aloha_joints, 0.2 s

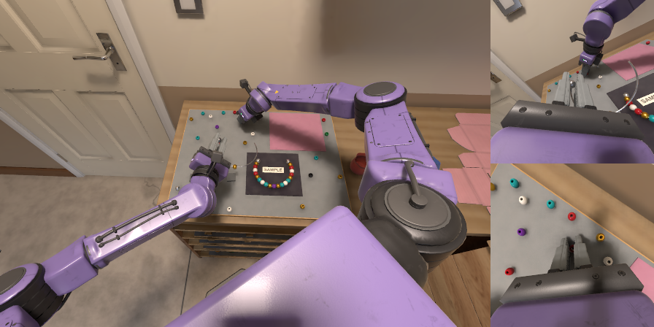R joints 74 55 79 74 67 40 7, 646 -366 829, 49 9 -86, 18 -98 0, 14. L joints 58 12 84 97 -43 53 45, 494 -192 972, 72 -68 -14, -63 -56 -54, 13. Torso joints 802. Base. Head -32 58. Camera 108 -37 1503, 44 -28 -85, -54 -84 0
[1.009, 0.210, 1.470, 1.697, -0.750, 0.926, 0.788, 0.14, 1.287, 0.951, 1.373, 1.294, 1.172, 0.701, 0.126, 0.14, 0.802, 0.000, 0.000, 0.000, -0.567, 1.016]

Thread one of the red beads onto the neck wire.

[1.009, 0.210, 1.470, 1.699, -0.751, 0.927, 0.788, 0.00, 1.360, 0.997, 1.357, 1.384, 1.138, 0.800, 0.132, 0.00, 0.802, 0.000, 0.000, 0.000, -0.566, 1.016]
